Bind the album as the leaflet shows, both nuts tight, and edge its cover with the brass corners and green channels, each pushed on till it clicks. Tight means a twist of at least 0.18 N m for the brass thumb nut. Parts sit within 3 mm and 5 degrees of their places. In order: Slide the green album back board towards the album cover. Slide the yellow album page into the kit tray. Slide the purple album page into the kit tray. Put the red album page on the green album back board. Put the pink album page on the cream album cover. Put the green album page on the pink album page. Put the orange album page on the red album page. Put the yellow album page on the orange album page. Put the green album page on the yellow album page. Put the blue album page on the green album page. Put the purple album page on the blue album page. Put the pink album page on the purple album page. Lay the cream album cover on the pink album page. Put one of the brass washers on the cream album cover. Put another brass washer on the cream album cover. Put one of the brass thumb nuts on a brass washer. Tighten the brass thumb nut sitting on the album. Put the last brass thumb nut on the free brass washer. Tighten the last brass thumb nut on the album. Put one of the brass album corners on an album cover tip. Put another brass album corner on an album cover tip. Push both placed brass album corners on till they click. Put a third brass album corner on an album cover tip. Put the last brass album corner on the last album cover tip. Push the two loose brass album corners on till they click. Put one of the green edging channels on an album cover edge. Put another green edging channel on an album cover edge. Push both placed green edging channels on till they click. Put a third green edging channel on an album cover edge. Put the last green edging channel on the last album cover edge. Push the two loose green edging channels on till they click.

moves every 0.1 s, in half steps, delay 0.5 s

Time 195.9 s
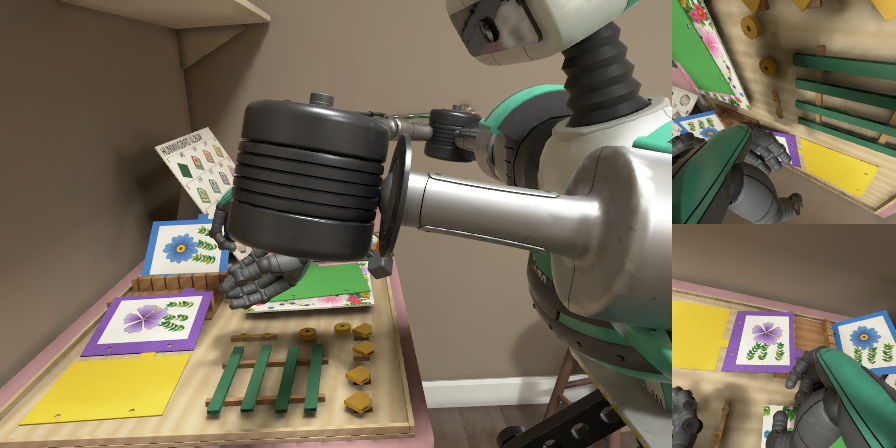C515 R456562459502595470406511531016t517525607i517568607m506544574r490540566l479539559e550529513 L463566424407526474501432427036t515479624i521427625m504427625r488427621l473425609e495514340

R436462444519480527500
R429464440519482527500
R424474441517486524500e439490456
R433516454513494511500e443496455
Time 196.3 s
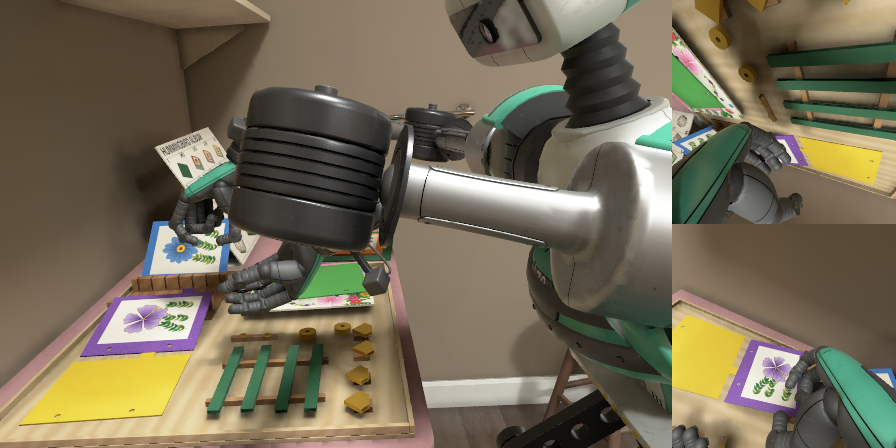C515 R444555450491598485401493514016t517525607i517568607m506544574r490540566l479539559e538527508 L462567425403517480500426433036t515479624i521427625m504427625r488427621l473425609e495513340

R449560467508502494500e451508457 L500498500
R477596478504506480500e461522465
R501604484500504473500e474524475
R515604486499502470500e481526479
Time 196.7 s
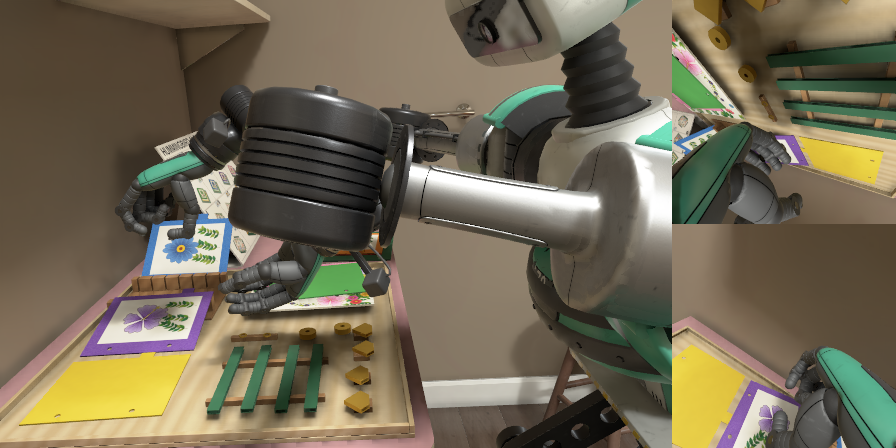C515 R430549440476597495403476500016t517525607i517568607m506544574r490540566l479539559e528526502 L462567425403517481500426433036t515479624i521427625m504427625r488427621l473425609e495513340

R519592485498502472500e483524480
R514556490499500483500
R508522496500500494500
R502500501
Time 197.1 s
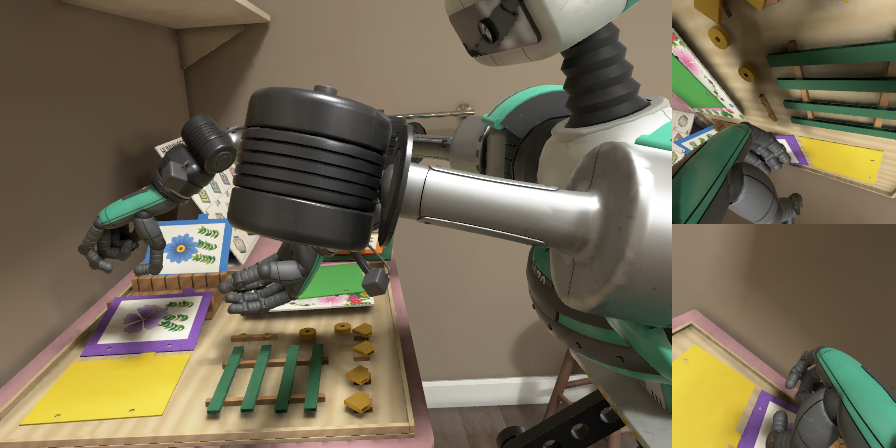C515 R422563433483599501401483499016t517525607i517568607m506544574r490540566l479539559e517527493 L462567425403517481500426433036t515479624i521427625m504427625r488427621l473425609e495513340

hold
hold
hold
R495530515
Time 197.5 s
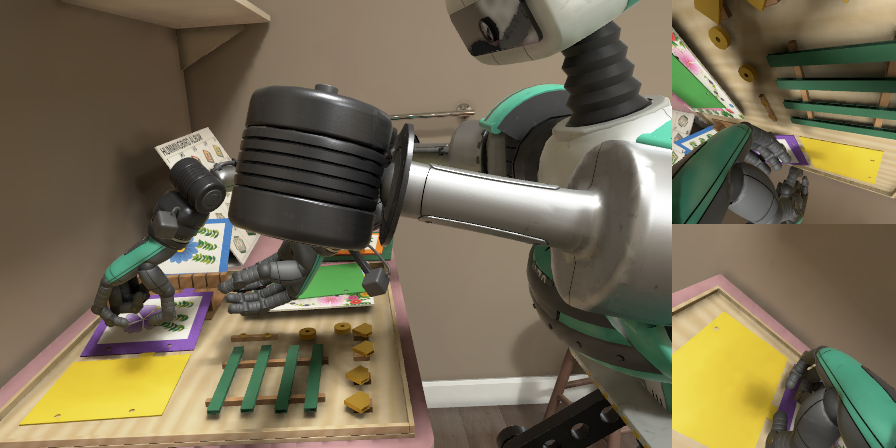C515 R425579431500600500400500499016t517525607i517568607m506544574r490540566l479539559e514532490 L462567425403517481500426433036t515479624i521427625m504427625r488427621l473425609e495513340

R494558527499498502500
R497564524
R498548512
R501532504
R500520500
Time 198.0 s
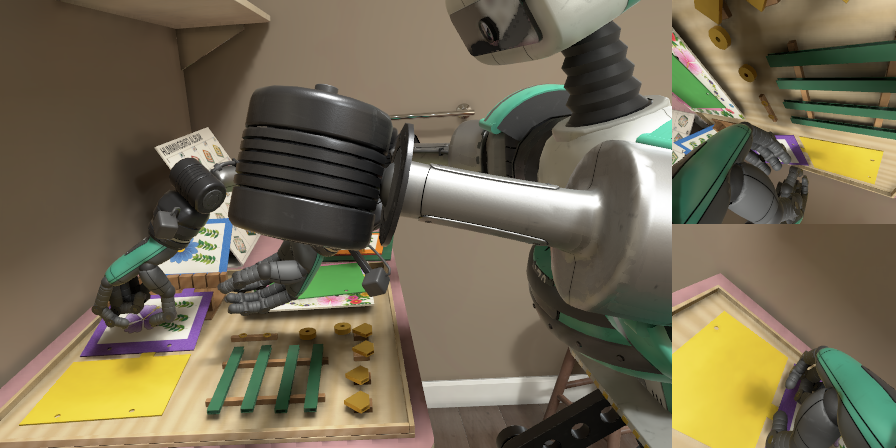C515 R425581432500600500400500500016t517525607i517568607m506544574r490540566l479539559e514533490 L462566425403517481500426433036t515479624i521427625m504427625r488427621l473425609e495512340

hold
hold
Ri500501501
hold
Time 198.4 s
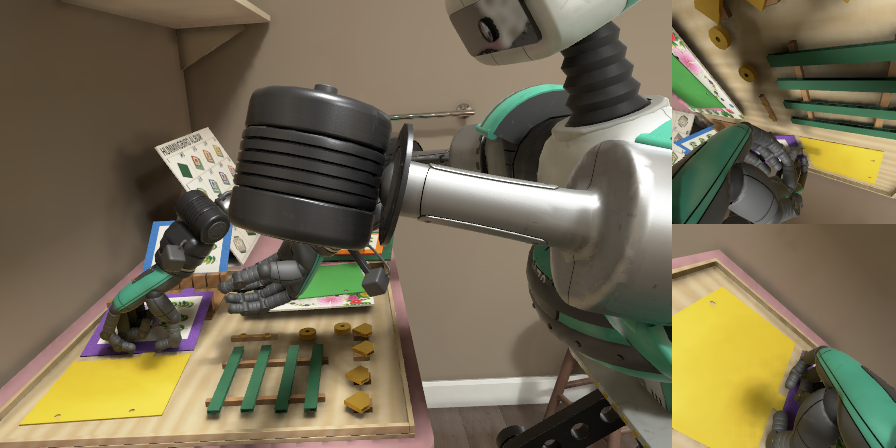C515 R424591435499600500400499499016t517525607i517568607m506544574r490540566l479539559e515537491 L462567425403517481500426433036t515479624i521427625m504427625r488427621l473425609e495513340

Rt501503500i500498501
Rt501505500i500496501
hold
Ri500495500
Rt500502500i501495500
hold
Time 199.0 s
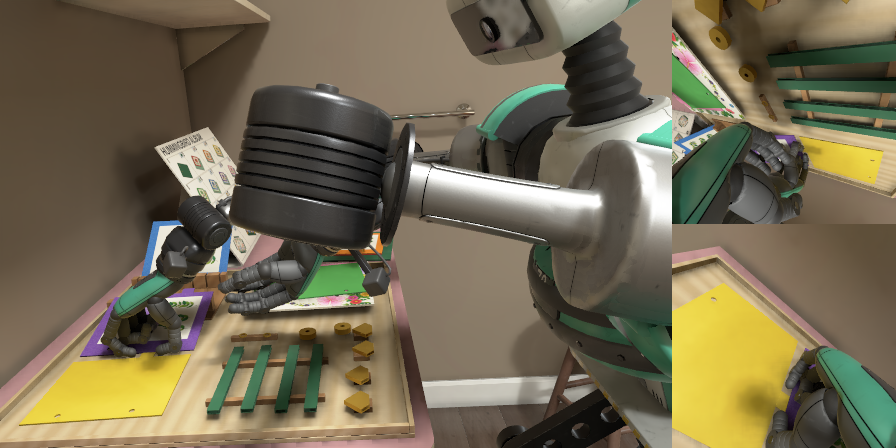C515 R424592435499600500400499499015t517525606i517568607m506544574r490540566l479539559e516538491 L462566425403517481500426433036t515479624i521427625m504427625r488427621l473425609e495513340

Rt500502500i500496500
Rt500502499i500497499
Rt501511495i502489495m500500498r500500498l500500498
Rt502519490i504482489m500500497r500500497
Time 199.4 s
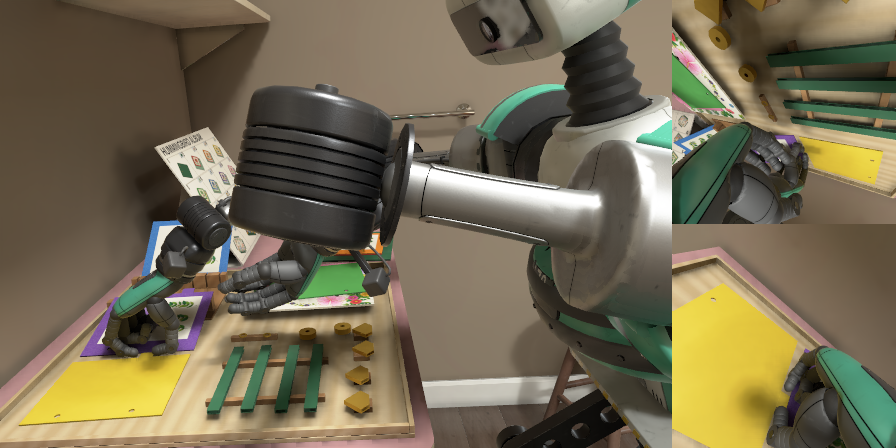C515 R424592435499600500400499499008t517530606i518563607m506543574r490540566l479539559e516538491 L462567425403517481500426433036t515479624i521427625m504427625r488427621l473425609e495513340

Rt503522487i505479486m500500497l501500497
Rt503523487i505478486m500500497r500500497
Rm500500497r500500497l501501498
Rt503523486m500500497l500500498
